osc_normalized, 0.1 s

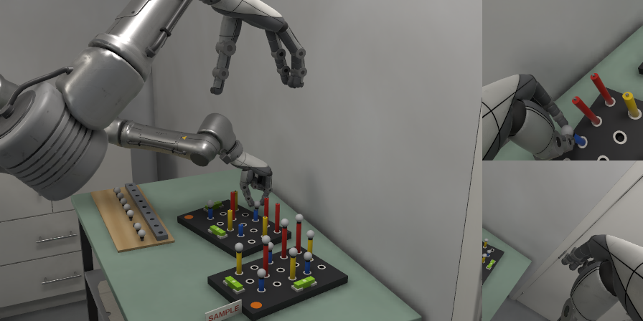R 538 -427 564, 0 0 -100, 100 0 0, 104, tips 9 -10 133, 25 112 135, 7 113 135, -11 113 131. L 811 144 77, 1 0 -100, -99 13 0, 4, tips 16 -37 134, 17 -66 135, 7 -48 67, -11 -47 60. Base. Camera 148 -1282 792, 37 86 -36, 92 -40 0

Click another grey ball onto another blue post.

[0.000, 0.000, 0.000, 0.000, 0.000, 0.000, -1.00, 0.000, 0.000, 0.000, 0.000, 0.000, 0.000, 0.000, 0.000, 0.000, 0.000, 0.000, 0.000, 0.000, -0.004, 0.001, 0.000, 0.000, 0.000, 1.00, 0.000, 0.000, 0.000, 0.000, 0.000, 0.000, 0.000, 0.000, 0.000, 0.000, 0.000, 0.000, 0.000, 0.000, 0.000]
